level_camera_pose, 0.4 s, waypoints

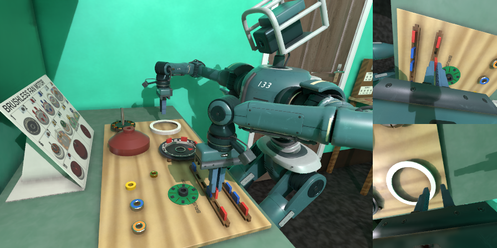R -101 353 1027, 1 100 0, -30 1 95, 28. L 93 358 456, -1 100 -1, -95 -1 -31, 6. Base. Camera 431, 2 38 93, 100 -5 0
R475588507501600500470501595028 L523589364499600499405499469006 B500500500

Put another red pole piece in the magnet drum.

L513581381500600499405499469000
